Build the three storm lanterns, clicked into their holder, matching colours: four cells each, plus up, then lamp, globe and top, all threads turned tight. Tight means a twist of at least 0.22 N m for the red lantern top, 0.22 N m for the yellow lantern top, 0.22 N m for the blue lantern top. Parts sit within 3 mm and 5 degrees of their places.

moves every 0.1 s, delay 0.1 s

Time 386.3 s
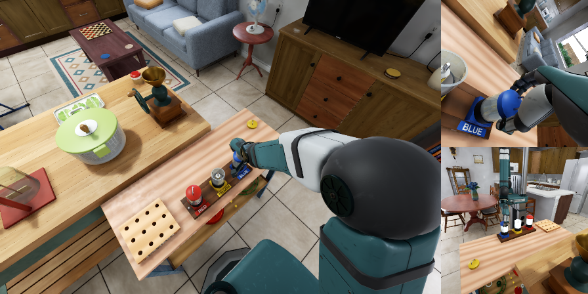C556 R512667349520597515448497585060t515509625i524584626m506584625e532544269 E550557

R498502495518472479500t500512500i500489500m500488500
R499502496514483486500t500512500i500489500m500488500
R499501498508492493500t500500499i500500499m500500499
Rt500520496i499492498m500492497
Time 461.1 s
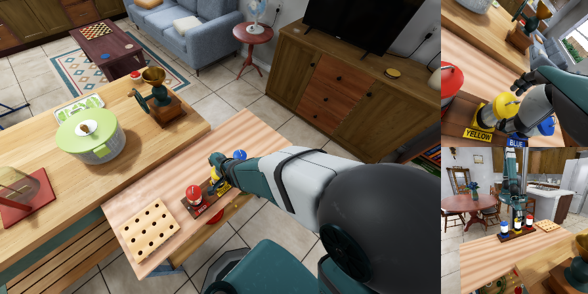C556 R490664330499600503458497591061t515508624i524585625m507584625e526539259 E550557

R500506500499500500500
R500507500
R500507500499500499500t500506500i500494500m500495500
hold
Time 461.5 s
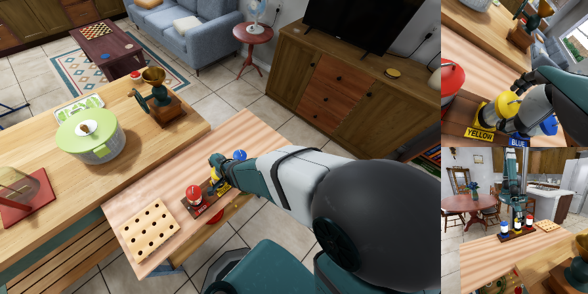C556 R490666329499600502459498591061t515509624i524585625m507584625e526540260 E550557

R501502500t500505500i500495500m500495500
Rt500505500m500498499
R500501500t502525496i499490499m499489497
Rt503542488i498481496m499481494
Rt504545485i498479496m499479494
R500498501t505541487
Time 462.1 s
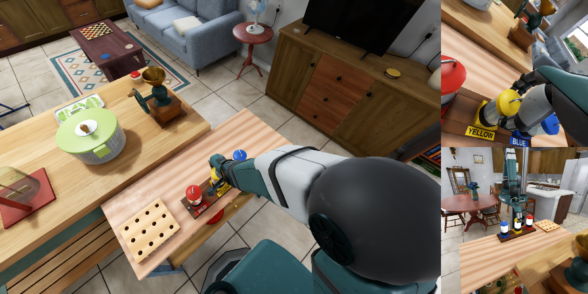C556 R490667329499600501458498591048t514515624i524578625m506578625e525541261 E550557

R500497501t504534491i498483497m500484496
R500497501t503526494i498487498m501487497
Rt503518497i498491499m501491499
Rt502513498i499494499m501494499
Rt502510499i499495499m500495499
Rt501507500i499497500m500497500
R500499500t500503500i500499500m500499500
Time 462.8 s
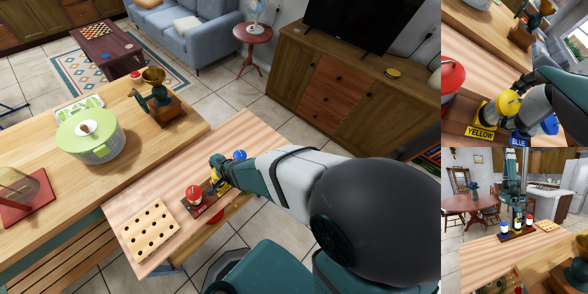C556 R490667330500600502458498591050t515513624i524578625m506579626e525540261 E550557

R500501500t500500499i500501500m500501500
Rt500498500i500503500m500503500
R500501499t500496500i500505500m500505500
Rt501493500i500507500m500508500
R500499499i500506500m500506500
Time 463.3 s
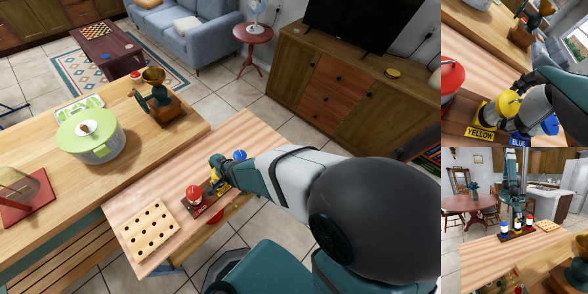C556 R490667330499600502458498591056t514510624i524581625m506582626e525540261 E550557

R500492500t501486500i500516500m500515500
R500485500t500488500
R500478499t500492500
R501474497m500503499
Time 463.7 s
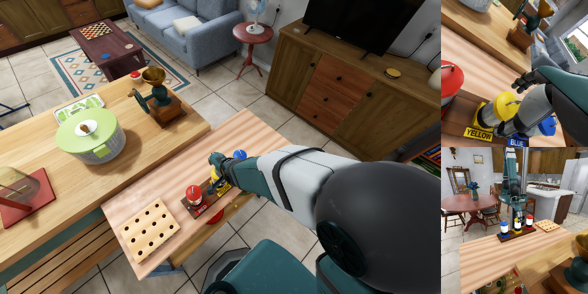C556 R490664330499600502458498591085t515496625i524597626m506596626e526539259 E550557

R506474488499500500500
R512477476
R518480464499500500500
R520484458
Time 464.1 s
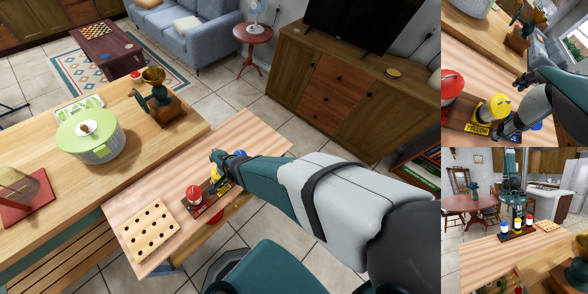C556 R492653324499600501459499591090t515494624i524599625m506599625e532533247 E550557

R516490466499500500500
R510495479
R505498491
R502499498499500500500
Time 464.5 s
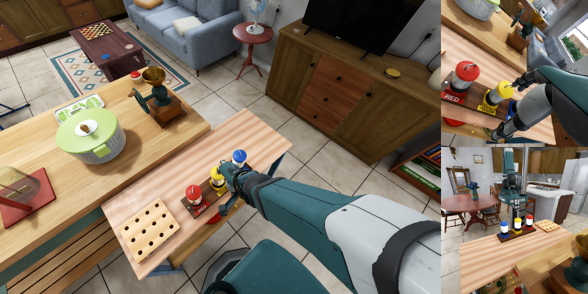C556 R499648310500600501459499591090t515494624i524599625m506599625e538529233 E550557

hold
R500500500
R500500501t500506500i500494500m500494500
R502500507499504501500t500512500i500488500m500488500
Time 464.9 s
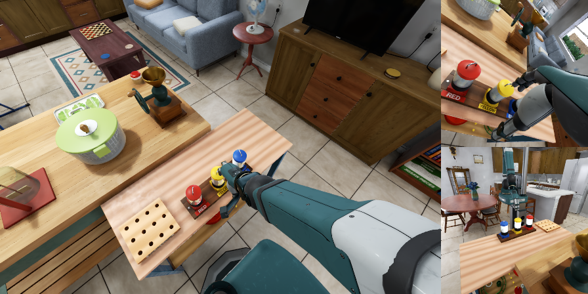C556 R500648309500600500459500591090t515494624i524599625m506599625e539529232 E550557

R506500515499508503500t500511500i500489500m500488500
R511501528498514506500t500505500i499498500m500497500
R515500540498520509500t501522499i499490500m500489499
R518501547499523511500t500506500i500497500m500496500
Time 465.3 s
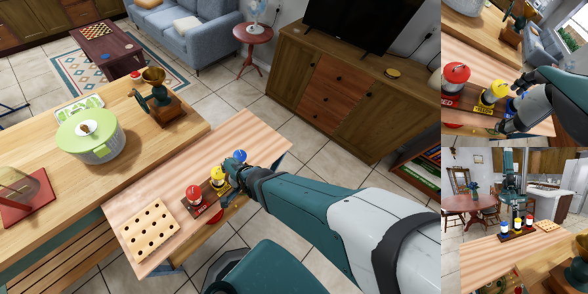C556 R502648316495600498470500596068t515505625i524588626m506588625e538529236 E550557

R520502550500523512500t501522497i499487499m500488498
R521505550501523512500t499490500i500503500m500504501
R521510548502522512500
R517517538503517510500i501507500m500507501
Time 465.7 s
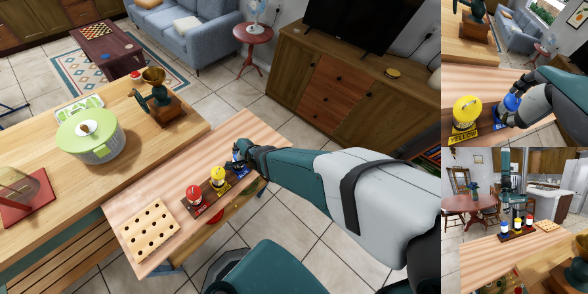C556 R508649337477597501505500600043t516521624i523579625m506579624e536533250 E550557

R512523525503511507500
R507527512502505503500
R504529504
R502525500
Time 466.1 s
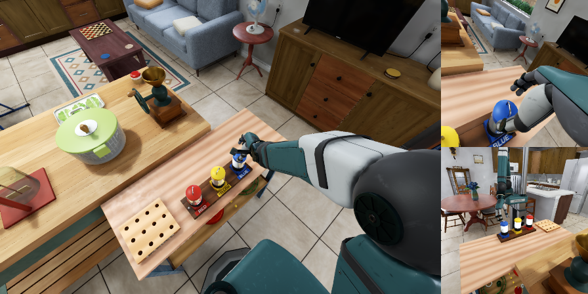C556 R512658349468594509523499597064t515507625i524586625m506586625e536540263 E550557

R501519499t500505500i500494500m500494500
R501510499t500511500i500488500m500488500
Rt500511500i500488500m500488500
Rt500510500i500499500m500501500
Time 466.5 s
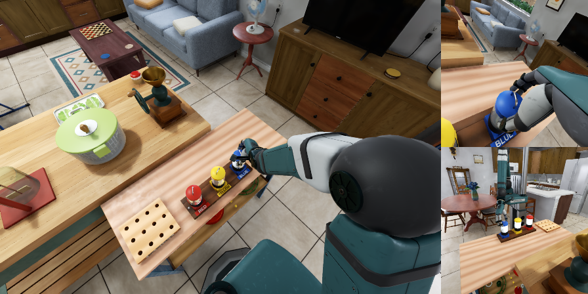C556 R513666349468594509523498597052t515513625i524579626m506580626e535544269 E550557

R500500499t501508499i499496499m500495498
Rt502529493i498485497m499485495
Rt505545484i497474494m499474492
Rt505550480i497472493m499473491
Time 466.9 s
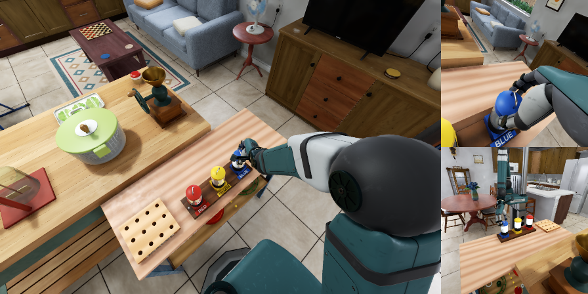C556 R513667349468594509523498597049t515515625i524579625m506580625e535544270 E550557

Rt506551478i497471492m500471490
hold
hold
Ri497471492
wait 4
R499500500
R499500500500496497500
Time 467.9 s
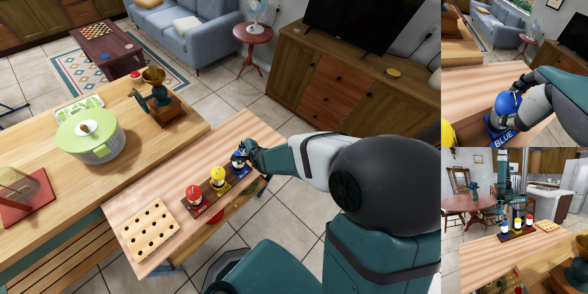C556 R513667349468594509523499597047t515516624i524577625m507578625e535544270 E550557

R498500500499491493500
R497499501499486489500
R496499500499482486500
R495499500500480485500
